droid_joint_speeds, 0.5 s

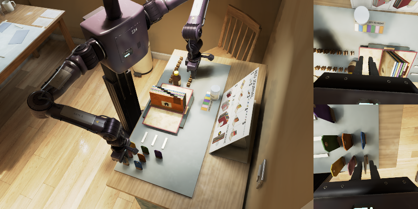R joints 102 74 -124 108 -67 -4 -79, 401 -373 86, 1 0 -100, 38 -93 0, 20. L joints 124 49 -127 128 -68 11 6, 379 199 198, 0 0 -100, 37 -93 0, 14. Torso joints 821. Base. Camera 961 -565 1185, -48 39 -79, 72 69 -10

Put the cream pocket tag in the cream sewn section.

[0.00, 0.00, 0.00, 0.00, 0.00, 0.00, 0.00, 1.00, 0.00, 0.00, 0.00, 0.00, 0.00, 0.00, 0.00, 0.87, 0.000, 0.000, 0.000, 0.000]
